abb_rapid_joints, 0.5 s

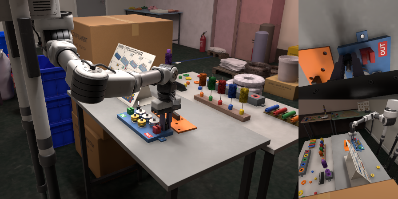R joints 98 82 -103 120 -103 83 113, 563 -249 31, 0 1 -100, -100 1 0, 17. Torso joints 682. Base. Camera -27 -1035 550, 50 78 -38, 84 -55 0
MoveAbsJ [98.5,82.5,-102.7,119.6,-102.6,82.7,113.2], vmax, fine, tool0;
g_MoveTo 17.5;
Set_torso [681.8];
Set_base [0.0,0.0,0.0];

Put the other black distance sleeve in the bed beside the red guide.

MoveAbsJ [98.5,82.4,-102.8,119.7,-102.7,82.6,113.2], vmax, fine, tool0;
g_MoveTo 29.1;
